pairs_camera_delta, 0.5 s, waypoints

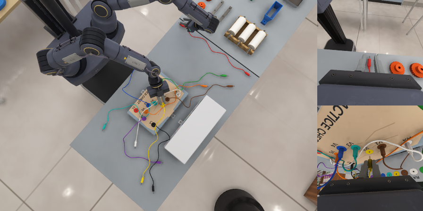R 20 -19 1198, 24 71 66, 93 -36 5, 11. L 153 -518 1301, -58 -38 71, 63 -77 11, 22. Base. Camera 2131, -1 -15 -99

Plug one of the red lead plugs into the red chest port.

R: position x=+0 y=+1 z=+9 rotation rx=-0.3 ry=-0.1 rz=+0.0 grip=-11 | L: position x=+0 y=+5 z=+31 | base forward=+0 left=+0 turn_left=+0.0
